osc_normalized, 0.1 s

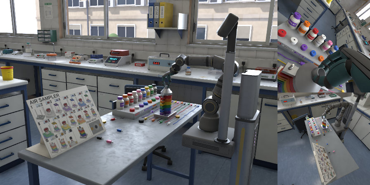R 386 -19 220, 1 0 -100, 96 -28 1, 17, tips 13 23 104, 17 52 105, 3 52 105. Base. Camera -364 1621 606, 50 -84 -24, -86 -51 1

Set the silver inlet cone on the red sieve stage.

[0.000, 0.000, 0.000, 0.000, 0.000, 0.000, 0.95, 0.000, 0.000, 0.000, 0.000, 0.000, 0.000, 0.000, 0.000, 0.000, 0.000, 0.000, 0.000]
